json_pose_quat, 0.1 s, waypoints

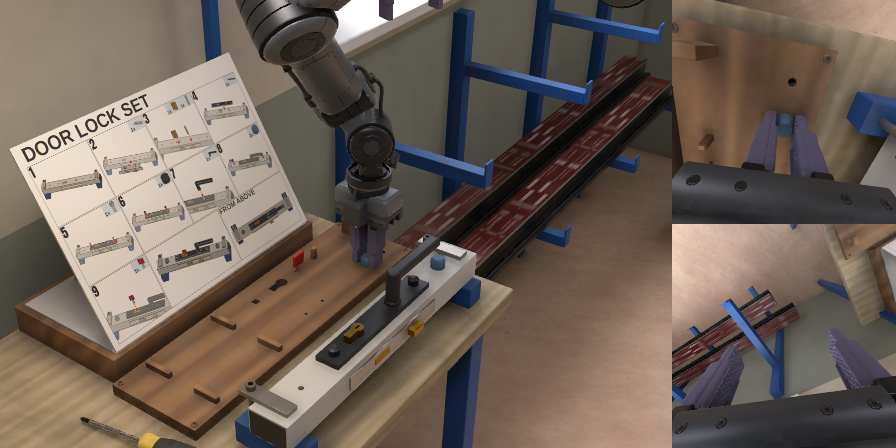R 547 -24 1225, 0 0 -100, 0 100 0, 94. L 347 201 916, 0 0 -100, -94 -35 0, 19. Base. Camera -653 919 1719, 71 -47 -52, -55 -83 0
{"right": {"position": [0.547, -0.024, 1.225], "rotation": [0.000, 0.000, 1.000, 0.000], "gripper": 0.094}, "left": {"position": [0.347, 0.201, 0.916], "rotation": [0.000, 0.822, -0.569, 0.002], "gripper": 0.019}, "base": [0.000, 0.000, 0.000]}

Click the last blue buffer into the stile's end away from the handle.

{"right": {"position": [0.547, -0.024, 1.226]}, "left": {"position": [0.339, 0.207, 0.946], "rotation": [0.000, 0.821, -0.571, -0.001], "gripper": 0.000}}
